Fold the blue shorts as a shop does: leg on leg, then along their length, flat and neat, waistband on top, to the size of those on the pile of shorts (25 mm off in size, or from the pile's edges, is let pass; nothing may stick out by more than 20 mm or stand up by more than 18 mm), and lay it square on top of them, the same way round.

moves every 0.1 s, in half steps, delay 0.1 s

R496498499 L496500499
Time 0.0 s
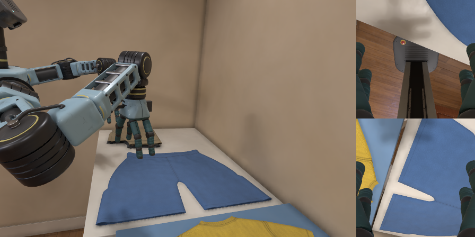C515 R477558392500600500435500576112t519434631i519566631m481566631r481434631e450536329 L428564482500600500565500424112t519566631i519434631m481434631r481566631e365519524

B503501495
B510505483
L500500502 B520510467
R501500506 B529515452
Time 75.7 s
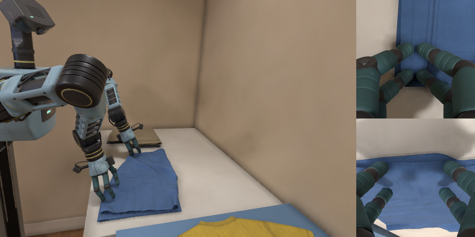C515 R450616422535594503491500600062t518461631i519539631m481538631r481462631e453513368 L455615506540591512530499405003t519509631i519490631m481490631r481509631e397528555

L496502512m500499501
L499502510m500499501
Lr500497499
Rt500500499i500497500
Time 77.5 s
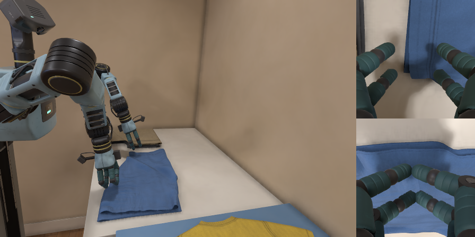C515 R451609422519598502485500599000t518488625i519504622m481507624r481493624e448505363 L455604508534593511532500405047t519532631i519469631m481468631r481532631e393522557

R520458489499490508500 L490466497496494514500
R522456487499490508500t500498500 L490468499496496512500e499478496
R525456483499488508500 L488470498496496512500e499480496
R525454483499490508500 L488472496496496512500e498486498
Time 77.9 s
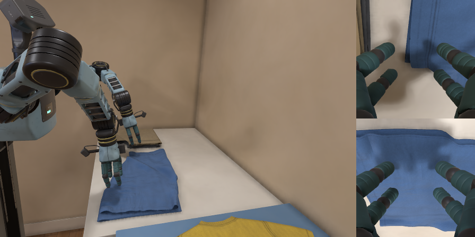C515 R455602420514599503479500598047t518468631i519531631m481531631r481469631e443502357 L453598508526596510535500406047t519532631i519469631m481468631r481532631e392519557

R525456483497490506500 L486474496496496512500
R522458485497492506500 L488478496496496512500
R522460485497492504500 L488482498497496510500
R516470488499494504500 L490488499
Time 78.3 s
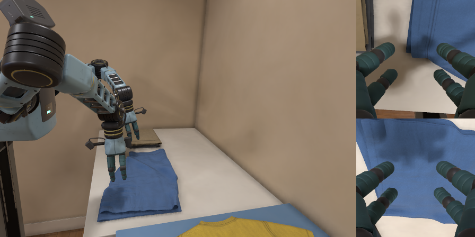C515 R459594417510600503473500596047t518468631i519531631m481532631r481468631e439502351 L451594507519598508537501407047t519532631i519469631m481468631r481532631e392517557

R509484493 L494492499497498504500
hold
hold
hold
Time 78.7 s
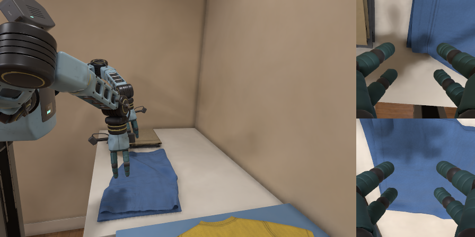C515 R462591416508600503470499595047t518468631i519531631m481532631r481468631e437502349 L450592507516598507538501408047t519532631i519469631m481468631r481532631e392517557

B501500499
B508501496
B519503491
B531505486
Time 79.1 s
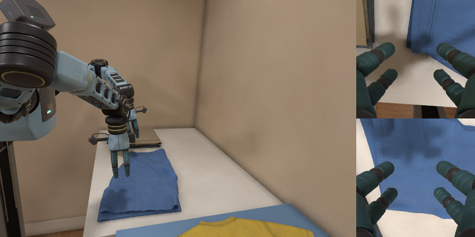C515 R462591416508600503471499596047t518468631i519531631m481532631r481468631e437502349 L451592507516599507538501407047t519532631i519469631m481468631r481532631e393517557

B541506482
B548506479
B550506477
B548506478
